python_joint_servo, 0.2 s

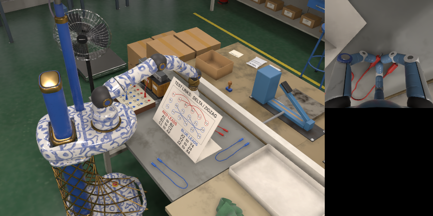R joints -16 69 1 61 1 54 -20, 615 175 2, -7 1 -100, 81 59 -5, 11, tips 0 -16 132, 11 7 132, -9 6 131. Torso joints 585. Base. Camera -45 -1282 1359, 23 72 -65, 95 -30 1
arm.servo_j([-0.287, 1.201, 0.013, 1.070, 0.018, 0.935, -0.346])
arm.gripper.move(0.011)
arm.move_thumb(0.000, -0.016, 0.132)
arm.move_index(0.011, 0.007, 0.132)
arm.move_middle(-0.009, 0.006, 0.131)
torso.move(0.585)
base.move(0.000, 0.000, 0.000)

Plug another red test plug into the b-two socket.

arm.servo_j([-0.285, 1.206, 0.013, 1.070, 0.018, 0.932, -0.348])
arm.gripper.move(0.000)
arm.move_thumb(0.000, -0.011, 0.130)
arm.move_index(0.008, 0.003, 0.129)
arm.move_middle(-0.007, 0.002, 0.129)
